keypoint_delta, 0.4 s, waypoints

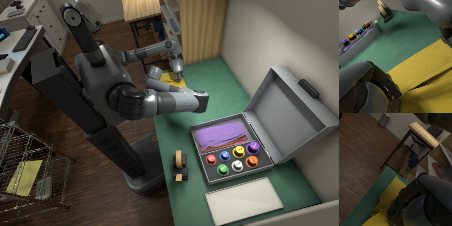R -207 824 863, -1 100 5, -21 -5 98, 0, tips 18 45 121, 24 57 124, 6 55 123, -14 43 56. L -54 824 892, 1 100 -5, -22 5 97, 0, tips 19 -50 118, 25 -63 124, 6 -56 122, -14 -42 56. Base. Camera 1599, -11 80 59, 99 13 0

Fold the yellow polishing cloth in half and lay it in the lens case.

R501489501504501482498500512t499485503i501507501m500509502r500497510 L501489495496499527503501491t497523506i500497500m500490502r500502509 B500500500
